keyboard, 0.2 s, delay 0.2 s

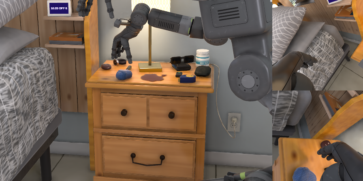R -62 459 1855, 0 100 0, -64 0 77, 95, tips 15 -8 124, 21 102 126, 4 102 125, -13 102 122, -27 100 105. L -138 242 1642, 0 100 0, 84 0 -53, 96, tips 15 12 123, 21 -106 124, 4 -106 125, -13 -107 122, -28 -104 102. Camera 549, 0 31 95, 100 0 0

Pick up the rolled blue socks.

R> d2 f26 s1 q2 x13 thumb 0 2 0 index 0 1 0 middle 0 -2 0 ring 0 -2 0
